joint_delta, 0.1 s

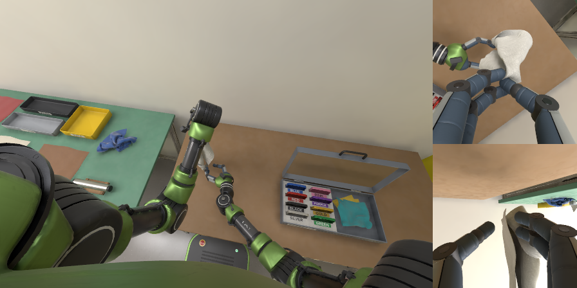R joints -48 -5 72 -91 -40 1, 481 114 951, 63 68 -37, -74 67 -1, 27, tips 0 -22 145, 12 21 146, -12 21 146. L joints -16 11 121 -32 -103 -141, 512 154 1187, 0 -1 -100, 79 61 0, 0, tips 0 1 144, 12 -8 146, -12 0 145. Torso joints 833. Base. Camera 101 14 1825, 52 10 -85, 19 -98 0

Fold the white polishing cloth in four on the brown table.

R499524467490499513502t500499500i500501500m500501500 L500501499500500500500t500475483i500522488m500518489 B500500500
